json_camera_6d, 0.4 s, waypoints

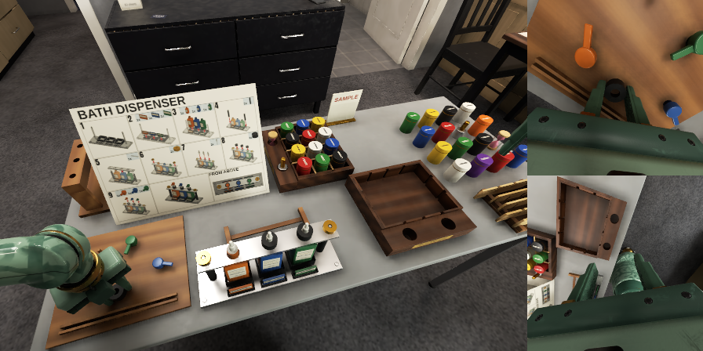R 423 -27 386, -1 62 78, 71 56 -44, 59. L -317 252 532, 0 63 77, 70 -55 45, 31. Base. Head 0 51. Camera 593, 0 -63 -78
{"right": {"position": [0.423, -0.027, 0.386], "rotation": [0.708, -0.550, 0.443, 0.706, 0.556, -0.438], "gripper": 0.059}, "left": {"position": [-0.317, 0.252, 0.532], "rotation": [-0.717, -0.540, 0.441, 0.697, -0.555, 0.454], "gripper": 0.031}, "base": [0.000, 0.000, 0.000], "head": [-0.002, 0.889]}

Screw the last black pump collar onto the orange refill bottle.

{"right": {"position": [0.423, -0.027, 0.386], "rotation": [0.708, -0.550, 0.443, 0.706, 0.556, -0.438], "gripper": 0.059}, "left": {"position": [-0.299, 0.225, 0.503], "rotation": [-0.693, -0.559, 0.456, 0.721, -0.537, 0.438], "gripper": 0.020}, "base": [0.000, 0.000, 0.000], "head": [-0.002, 0.889]}
